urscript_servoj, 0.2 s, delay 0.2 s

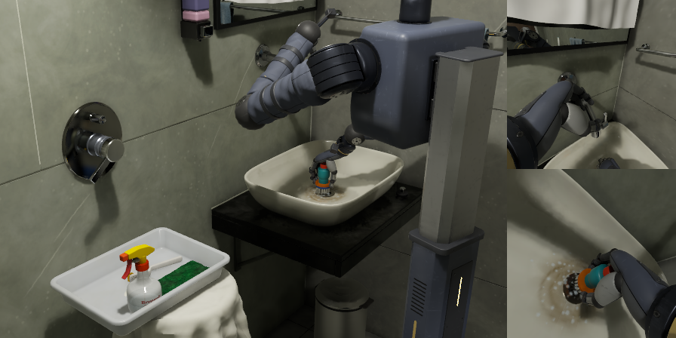R joints 34 39 -68 83 23 -38 44, 539 -190 774, 1 0 -100, 96 28 1, 49, tips 15 15 124, 21 79 125, 3 80 125, -13 72 121, -28 75 109. L joints 58 6 -53 103 20 -74 80, 572 -139 1213, 22 -64 -74, -97 -3 -26, 20, tips 15 -23 124, 16 -72 126, 6 -43 74, -10 -40 66, -22 -39 59. Torso joints 811. Base. Camera -911 1148 1622, 75 -54 -38, -58 -81 0
servoj([0.5886, 0.6799, -1.1945, 1.4472, 0.3960, -0.6609, 0.7635]) # right
rq_move(125) # right
set_thumb([0.015, 0.015, 0.124]) # right
set_index([0.021, 0.079, 0.125]) # right
set_middle([0.003, 0.080, 0.125]) # right
set_ring([-0.013, 0.072, 0.121]) # right
set_little([-0.028, 0.075, 0.109]) # right
servoj([1.0202, 0.1025, -0.9215, 1.7989, 0.3525, -1.2876, 1.3914]) # left
rq_move(202) # left
set_thumb([0.015, -0.023, 0.124]) # left
set_index([0.016, -0.072, 0.126]) # left
set_middle([0.006, -0.043, 0.074]) # left
set_ring([-0.010, -0.040, 0.066]) # left
set_little([-0.022, -0.039, 0.059]) # left
set_torso([0.811])
set_base([0.000, 0.000, 0.0000])

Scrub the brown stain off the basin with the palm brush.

servoj([0.4300, 0.8029, -1.1549, 1.6642, 0.2377, -0.6974, 0.8933]) # right
rq_move(165) # right
set_thumb([0.017, 0.043, 0.118]) # right
set_index([0.021, 0.062, 0.122]) # right
set_middle([0.004, 0.071, 0.123]) # right
set_ring([-0.013, 0.072, 0.122]) # right
servoj([1.0203, 0.1014, -0.9222, 1.7976, 0.3511, -1.2876, 1.3918]) # left
rq_move(204) # left
set_index([0.015, -0.071, 0.126]) # left
set_little([-0.021, -0.039, 0.059]) # left
set_base([0.000, 0.000, -0.0003])
